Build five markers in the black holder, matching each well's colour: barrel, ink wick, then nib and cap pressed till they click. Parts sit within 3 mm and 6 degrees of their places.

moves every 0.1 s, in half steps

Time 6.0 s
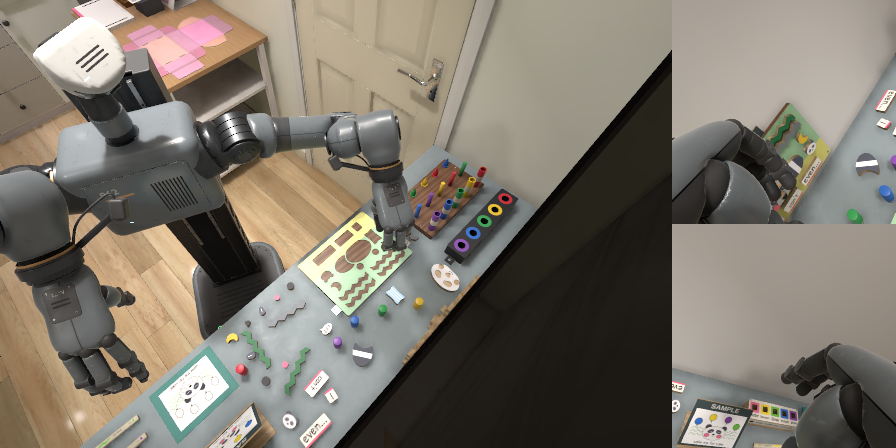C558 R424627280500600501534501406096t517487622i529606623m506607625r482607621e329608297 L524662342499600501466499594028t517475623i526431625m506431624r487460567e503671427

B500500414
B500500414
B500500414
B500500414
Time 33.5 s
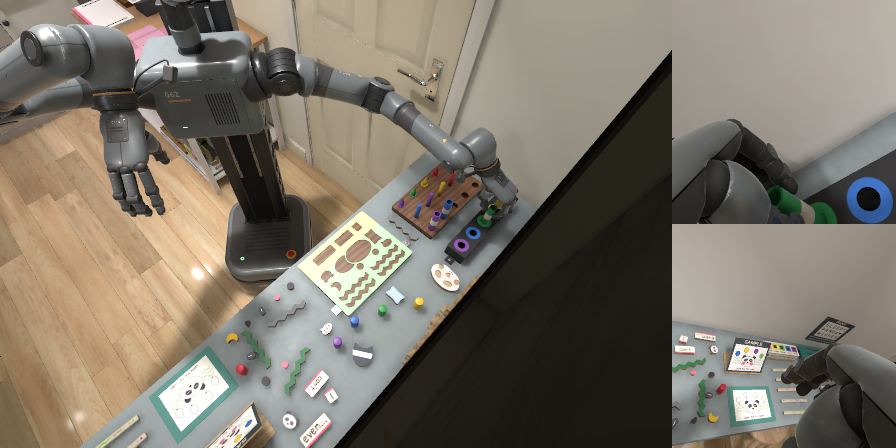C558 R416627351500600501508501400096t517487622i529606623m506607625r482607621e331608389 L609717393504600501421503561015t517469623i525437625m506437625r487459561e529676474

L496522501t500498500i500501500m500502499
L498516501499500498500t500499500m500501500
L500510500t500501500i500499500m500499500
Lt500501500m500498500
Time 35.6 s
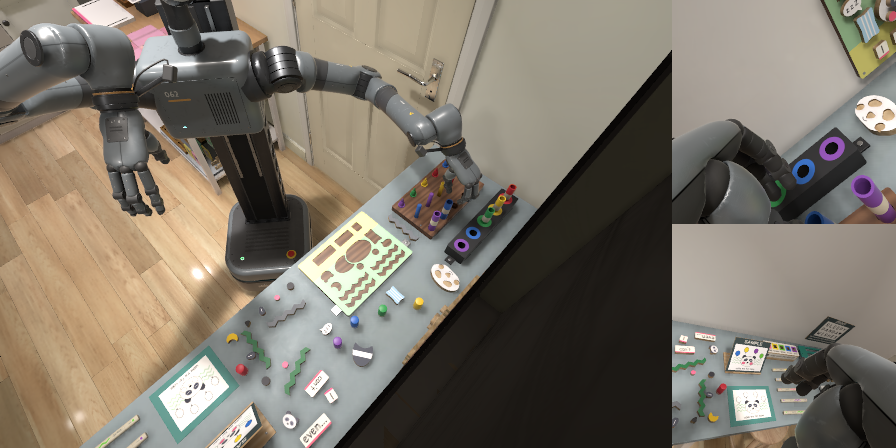C558 R416627351500600501508501400096t517487622i529606623m506607625r482607621e331608389 L583706401501600500432501574027t517475623i526431625m506431625r487460566e520681494

L491568501t500496501i500504500m500504500e487516509
L500558500t500497499i500503499m500503499
L501538502t500499500i500502500m500502500
L500516500t500498500i500501500m500501500
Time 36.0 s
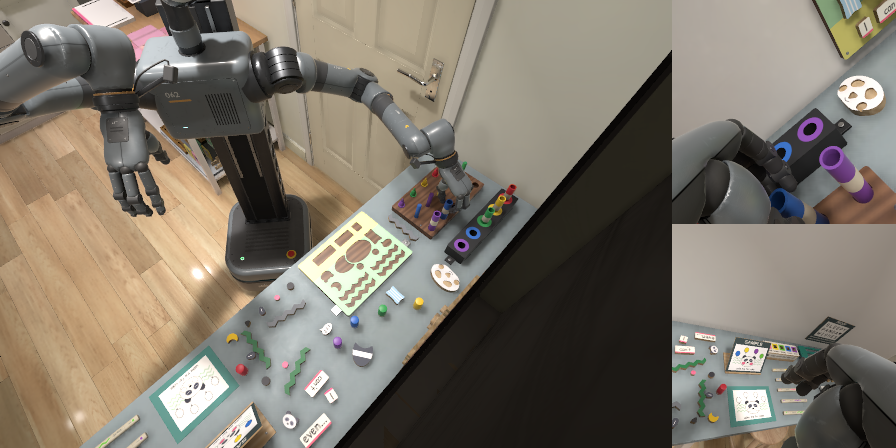C558 R416627351500600501508501400096t517487622i529606623m506607625r482607621e331608389 L581720401500600500434500575022t517472623i525434624m506434624r487460566e518684495

Lt500496500i500502500m500502500r500500498
Lt500501500i500501500m500501500r500500501
Lt500501500r500500501
Lt500501500
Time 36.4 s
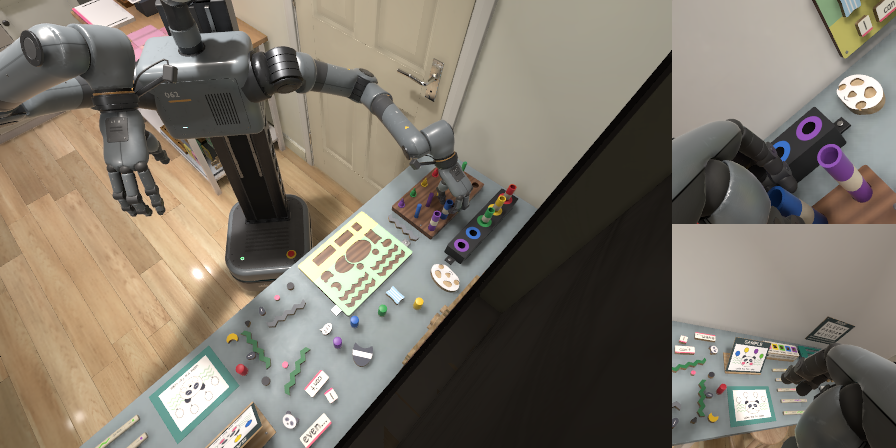C558 R416627351500600501508501400096t517487622i529606623m506607625r482607621e331608389 L581720401500600500434500575020t517472623i525435625m506435625r487460567e518684495

Lt500499500i500502500m500502500
L500500500t500495500i500505500m500505500
L503500498m500505500
Lt500501500i499506500m500505500
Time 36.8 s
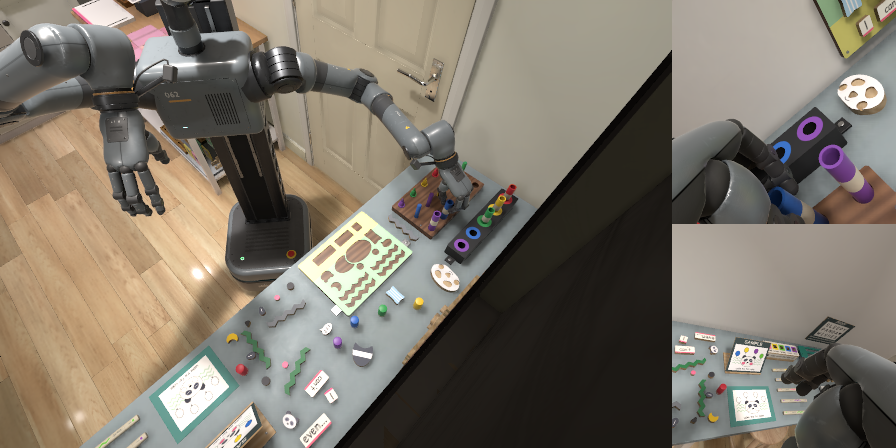C558 R416627351500600501508501400096t517487622i529606623m506607625r482607621e331608389 L581720401500600500434500575016t516470624i525438625m506438625r487460567e518684495

Lt501497499i500502499m500501499r500500499
Lt501495499r500500497
hold
L500486500r500500497
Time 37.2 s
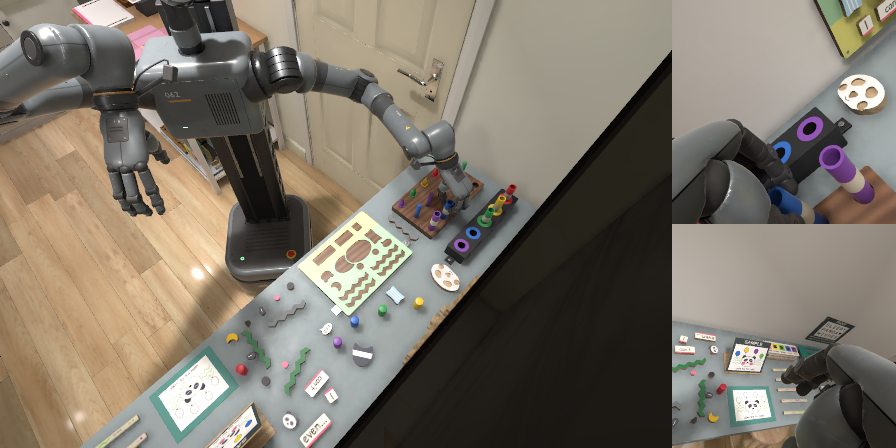C558 R416627351500600501508501400096t517487622i529606623m506607625r482607621e331608389 L581720401500600500434500575015t517470624i525438625m506438625r487460564e518684494

L499468498r500500497
L503446493497500500500
L511428487495498496500
L519440479490496490500
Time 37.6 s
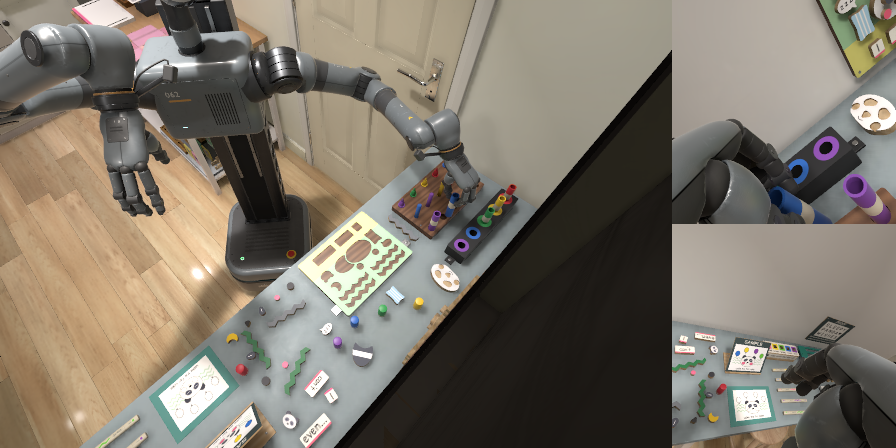C558 R416627351500600501508501400096t517487622i529606623m506607625r482607621e331608389 L583708399503600497433504574015t517470624i525438625m506438625r487460562e521681493

L525466470481492481500
L533486464476490478500
L535494460476492478500
L531498465479492478500
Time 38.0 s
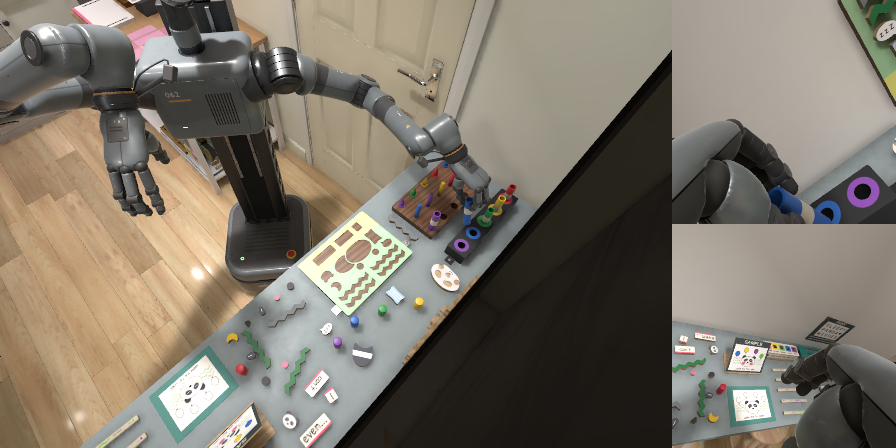C558 R416627351500600501508501400096t517487622i529606623m506607625r482607621e331608389 L591705390518597482431526567015t517470624i525438625m506438625r487460562e520685490

L523506474481494481500
L514516482489496488500
L510526490
L506520495
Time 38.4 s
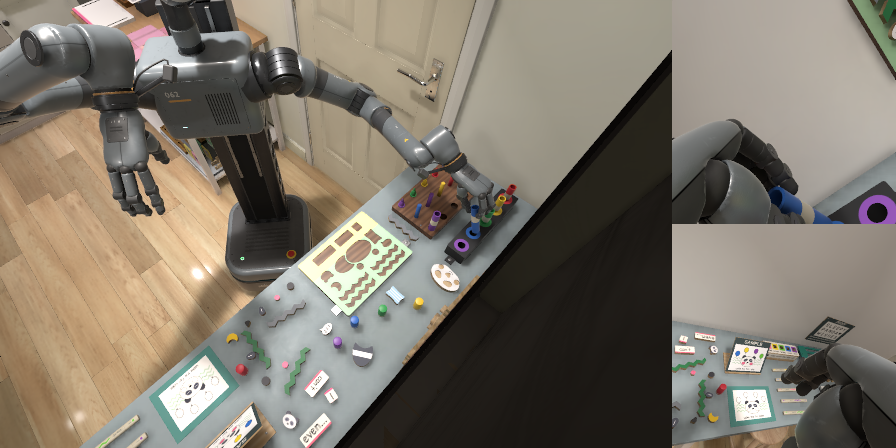C558 R416627351500600501508501400096t517487622i529606623m506607625r482607621e331608389 L594709387526594477431534564015t517470624i525438625m506438625r487460562e517691486

L502508499
hold
hold
L501506502501500502500
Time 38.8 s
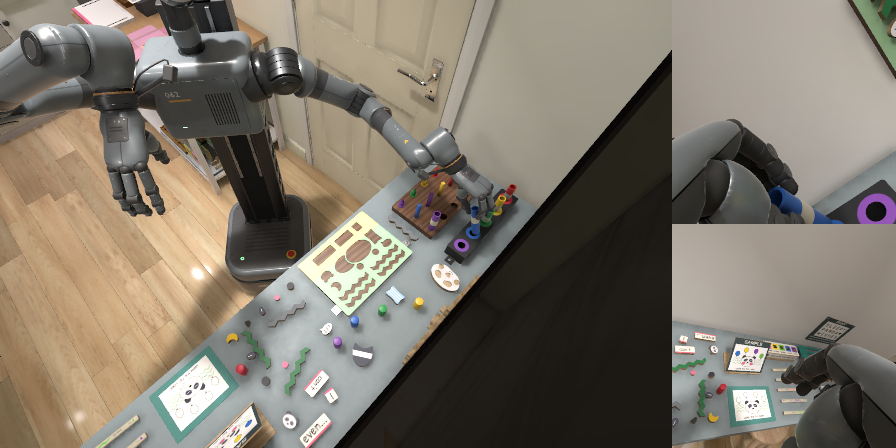C558 R416627351500600501508501400096t517487622i529606623m506607625r482607621e331608389 L594709386526594477431535564015t517470624i525438625m506438625r487460562e517691486

L501512502502500503500
L500512503
L497510502501500502500
L498508501504500505500
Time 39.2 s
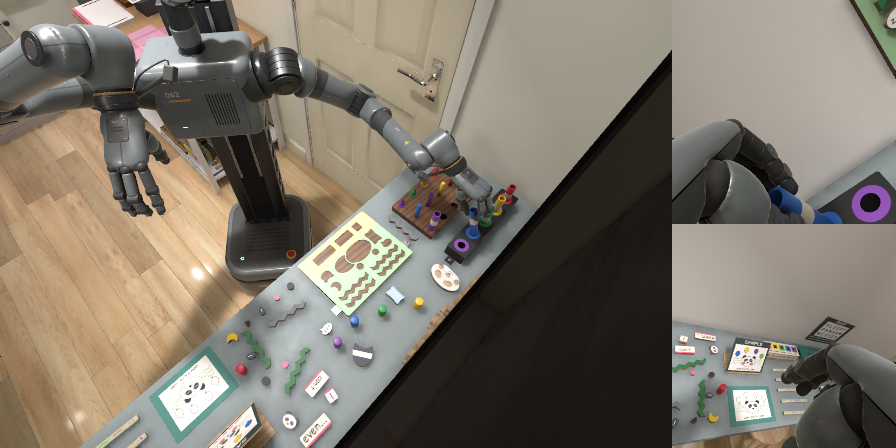C558 R416627351500600501508501400096t517487622i529606623m506607625r482607621e331608389 L594712387524595478430532564015t517470624i525438625m506438625r487460562e517691486

L502504499507500507500t499497499r500499500
L510502490515500514500
L520502483522500524500
L524500478524500527500
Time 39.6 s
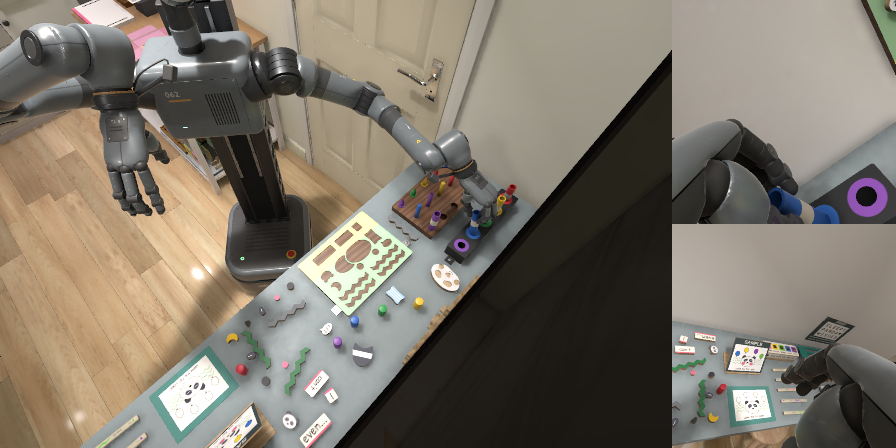C558 R416626351500600501508501400096t517487622i529606623m506607625r482607621e331608389 L596713385513598488428518567016t516470624i525438625m506438625r487459562e523686481

L522502479523500525500
L520504483521500522500
L516506488517498517500
L510502493510498510500
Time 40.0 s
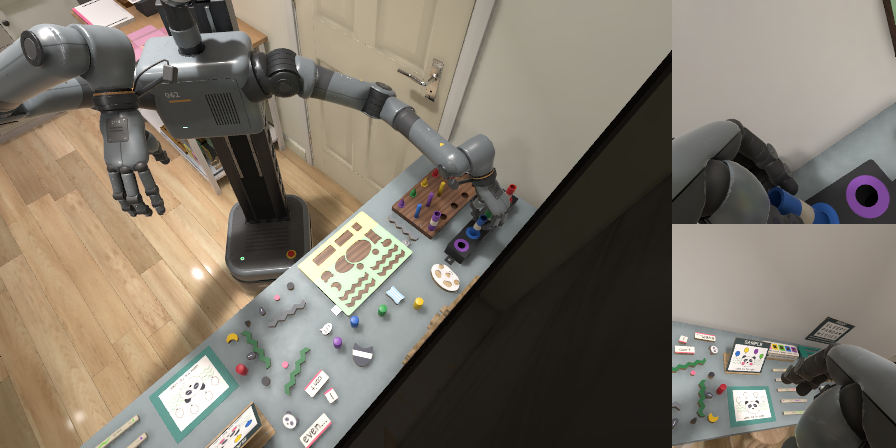C558 R416627351500600501508501400096t517487622i529606623m506607625r482607621e331608389 L600714382495600505427493568016t516470623i525438625m506438625r487459562e530677468

L503500498
Le502492503
Lt501496499m500502499
hold
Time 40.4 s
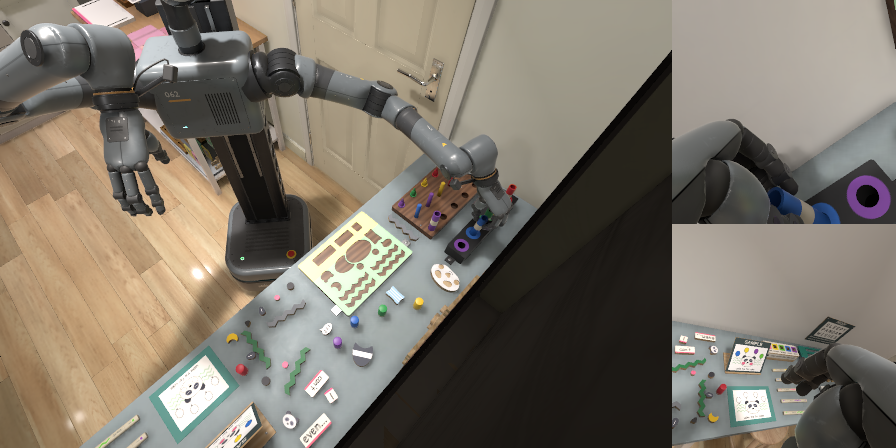C558 R416626351500600501508501400096t517487622i529606623m506607625r482607621e331608389 L600714382495600505427493568015t516470623i525438625m506438625r487459562e530675467

L498502501499500498500
L494512502497500492500
L490522503496500488500
L492524503496500491500
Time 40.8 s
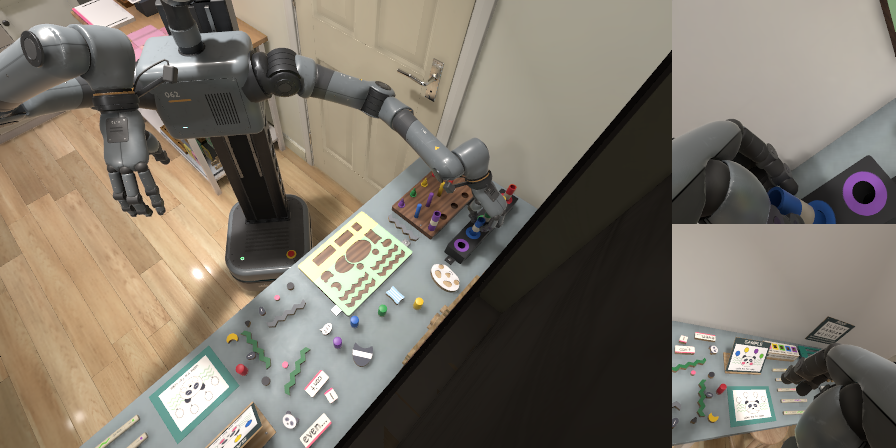C558 R416627351500600501508501400096t517487622i529606623m506607625r482607621e331608389 L599717382501600503426498568015t516470623i525438625m506438624r487459562e529677470

L496522501t501497500i500501500m500501500
L500516500t500499500
L500510500t500501500i500499500m500499500
Lt500501500i500499500m500499500
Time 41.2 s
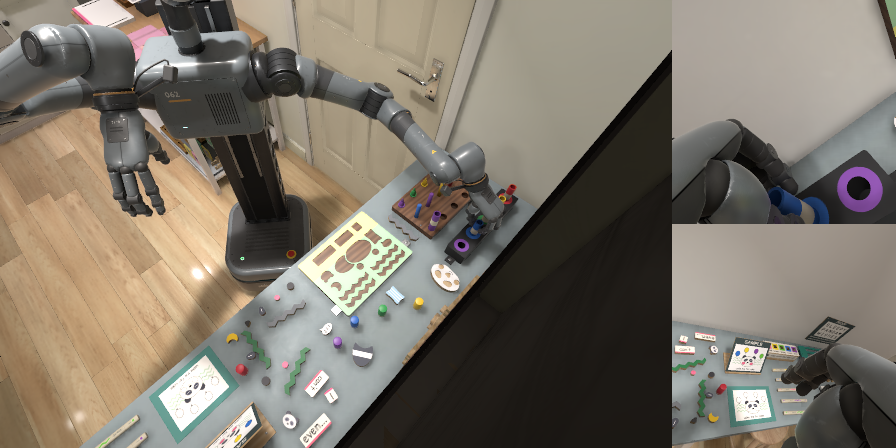C558 R416627351500600501508501400096t517487622i529606623m506607625r482607621e331608389 L599720382501600502426499568017t516471624i525437625m506437625r487459562e528679470

Lt500502500i500498500m500498500
Lt500503500i500497500m500497500
Lt500504500i500496500m500495500
Li500496500r500501502
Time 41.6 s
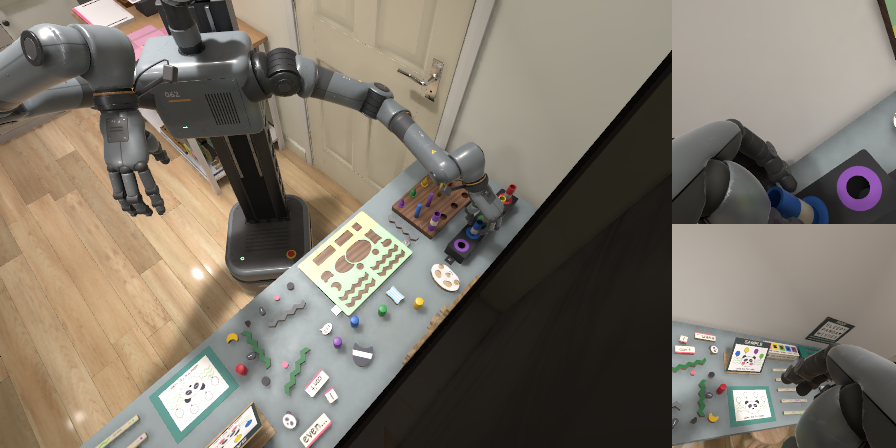C558 R416627351500600501508501400096t517487622i529606623m506607625r482607621e331608389 L599720382501600502426499568023t516474624i525434625m506434625r487459562e528679471

Lr500501504
L500492500
L500478500r500500503
L497454500
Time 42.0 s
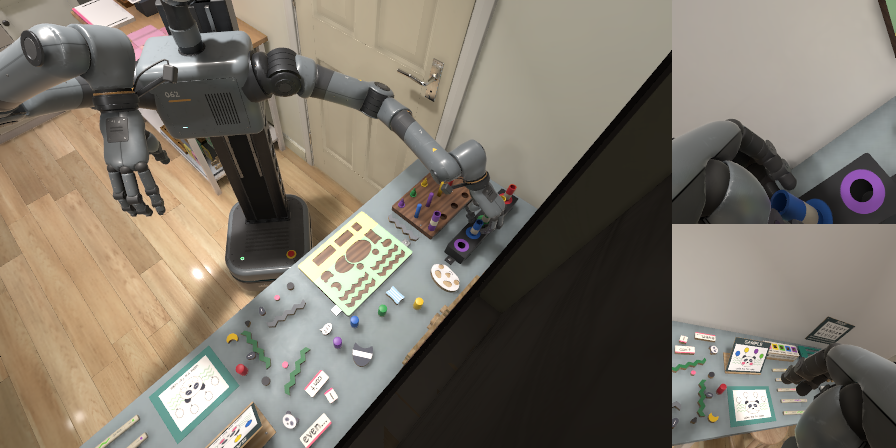C558 R416627351500600501508501400096t517487622i529606623m506607625r482607621e331608389 L599717382501600503426499568027t516475624i525431625m506432625r487460566e528679471

L494426502
L476422508500504500500
L440446516498512501500
L414476525498518501500
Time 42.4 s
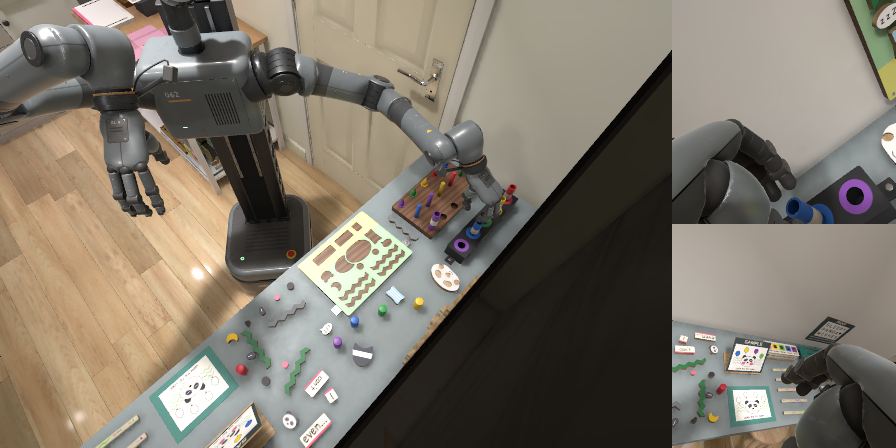C558 R416627351500600501508501400096t517487622i529606623m506607625r482607621e331608389 L590704385501600501430500572027t516475624i525431625m506431625r487460566e529676475

L404492531500520503500
L408508530500520503500
L422526522500518503500e470522551
L445548516500512503500e474520539
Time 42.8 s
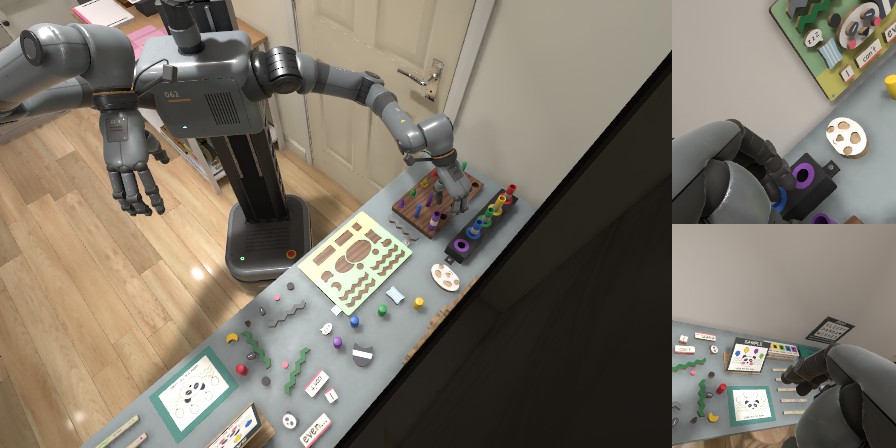C558 R416626351500600501508501400096t517487622i529606623m506607625r482607621e331608389 L574705390501600500439500580027t516475624i525431625m506431625r487460566e523681488

L473566507
L494568502t501498500i500501500m500501500
L502554499t501495499i500503499m500502499r500500499
L502534499t500498500i500502500m500502500r500500501
